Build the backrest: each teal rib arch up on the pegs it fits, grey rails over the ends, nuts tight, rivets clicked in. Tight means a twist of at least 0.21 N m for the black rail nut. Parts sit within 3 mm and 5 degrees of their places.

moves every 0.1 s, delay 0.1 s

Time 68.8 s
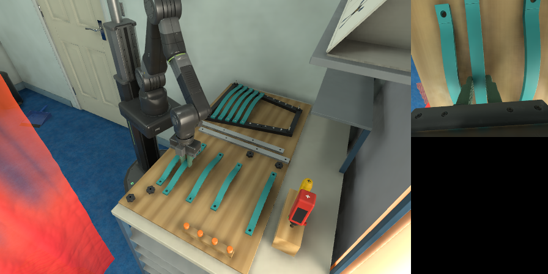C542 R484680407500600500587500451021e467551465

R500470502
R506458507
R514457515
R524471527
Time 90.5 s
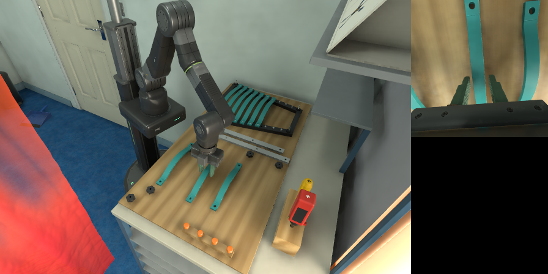C542 R504680396500600500587500451031e477559459

hold
hold
hold
R499486501
R500471502
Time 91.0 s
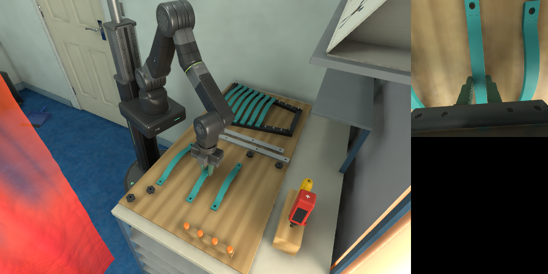C542 R504680396500600500587500451021e477558460

R505458507
R512457514
R523470527
R532487538
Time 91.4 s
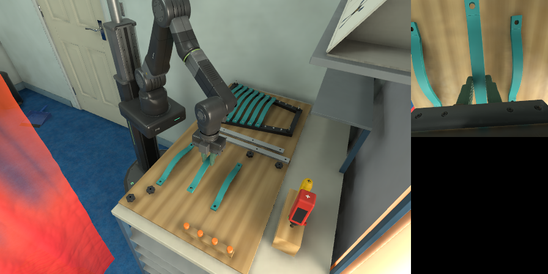C542 R508664400500600499587499451021e474551470

R536497543
R536499543
R535499543
R535499542
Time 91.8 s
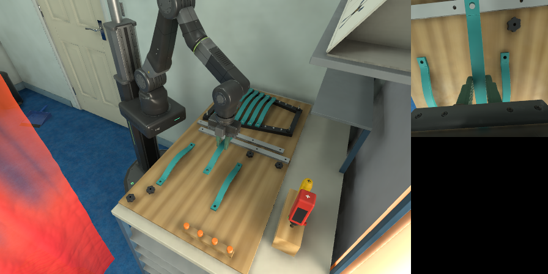C542 R524662418500600499587500451021e479549479

R535499543
R536499543
R536499543
R535500542
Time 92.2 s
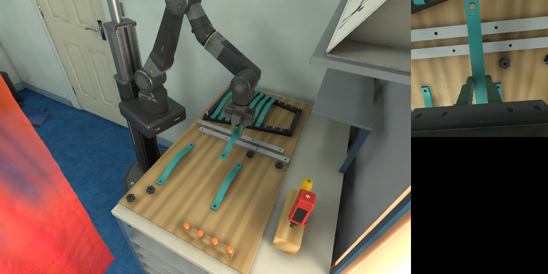C542 R540662436500600499587500451021e485549488

R535499542
R535499542
R535499543
R535499543
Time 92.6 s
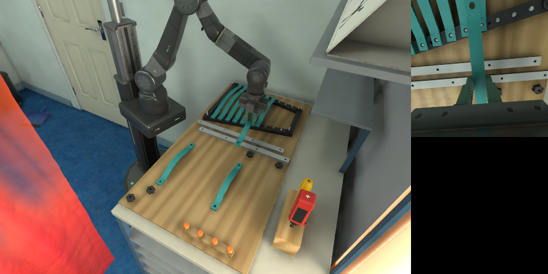C542 R555662454500600499587500451021e492551496

R535499542
R535500542
R535499542
R535499542
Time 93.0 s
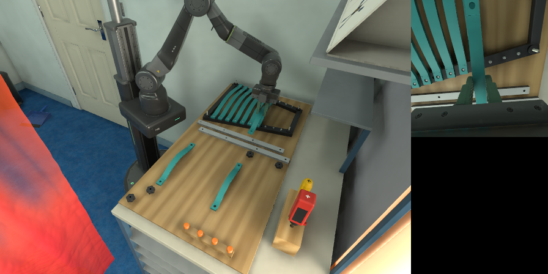C542 R571662472499600499587500451021e500555504

R535499542
R533501541
R527511533
R519521524
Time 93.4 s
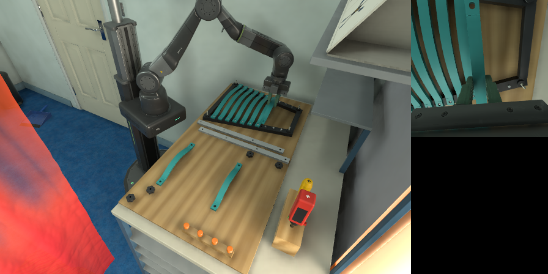C542 R587663490500600499587500451021e509562511

R509524512
R502519504
R498510500
hold
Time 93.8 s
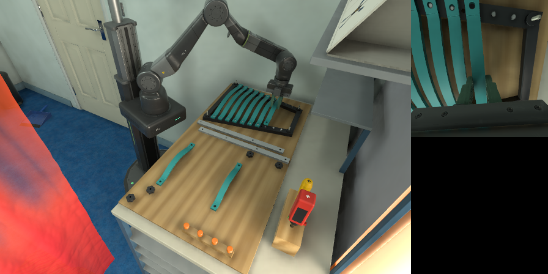C542 R591673494500600500587500451021e513566513

R498499500
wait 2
R499499500
R499499499
R498499499
R498499499
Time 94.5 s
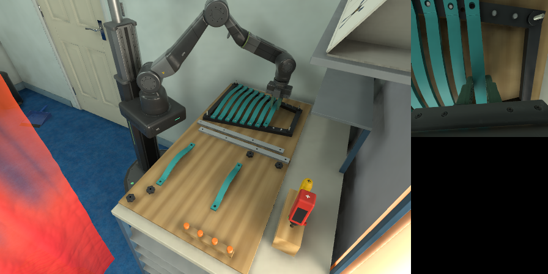C542 R591673494500600500587500451021e513566513

hold
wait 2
R499501500
R499503500
R499504500
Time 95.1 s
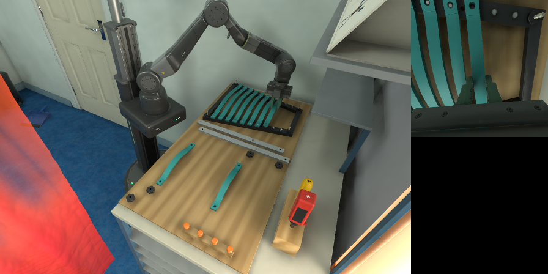C542 R590673494500600500587500451021e513567512

R498504500
R498505500
R499504500
R499502500
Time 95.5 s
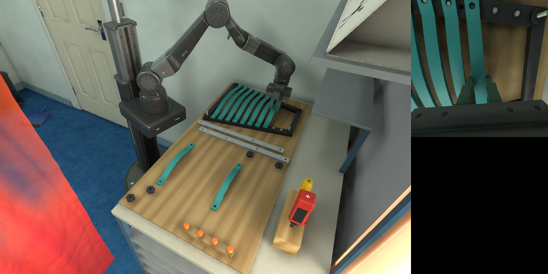C542 R590676494500600500587500451021e514567512

hold
hold
R498500500500500500514
R498500500500500500506
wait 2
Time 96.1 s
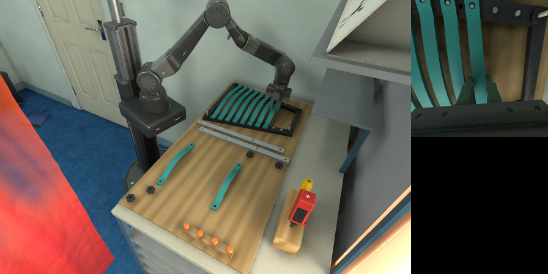C542 R590676494500600499587500451023e514567512

hold
hold
R499492500
R499480500
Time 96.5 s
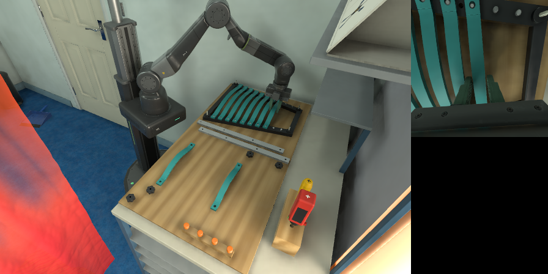C542 R590676494500600500587500451027e514567512

R491473495
R476476484
R463484474
R457492469
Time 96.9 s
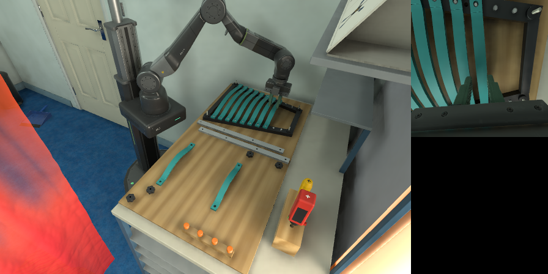C542 R584667490500600499587500451027e505559510

R455497469500500500507
R454499469
R454500469
R455500468
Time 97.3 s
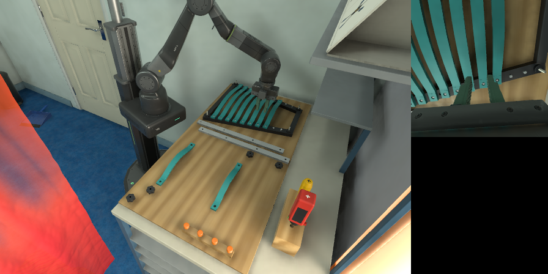C542 R565666476501600500587499451034e494551504

R455499468
R454499468
R454499469
R454499469
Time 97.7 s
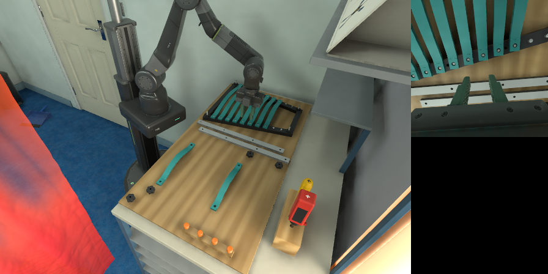C542 R546666463500600500587500451034e484546498

R454499469
R455499468
R455499468
R455499469
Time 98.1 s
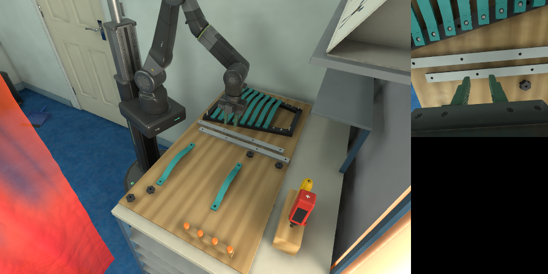C542 R526666449501600500587499451034e474543493

R455500469
R455500468
R454500468
R455499469
